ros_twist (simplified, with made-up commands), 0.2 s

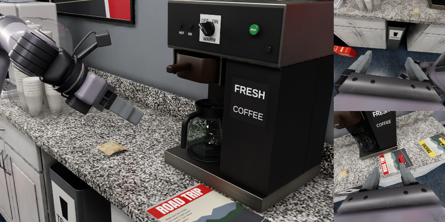R 135 -557 1239, 46 -63 -62, -81 -59 0, 56. L 311 314 1214, 54 -52 -67, -75 -66 -9, 94. Camera -523 -677 1471, 94 6 -33, 6 -100 1

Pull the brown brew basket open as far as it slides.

right_twist: {linear: {x: 0.221, y: -0.050, z: 0.082}, angular: {x: 0.12, y: 0.10, z: 0.14}}
right_gripper: {position: 0.056}
left_twist: {linear: {x: 0.000, y: 0.000, z: 0.000}, angular: {x: 0.00, y: 0.00, z: 0.00}}
left_gripper: {position: 0.094}
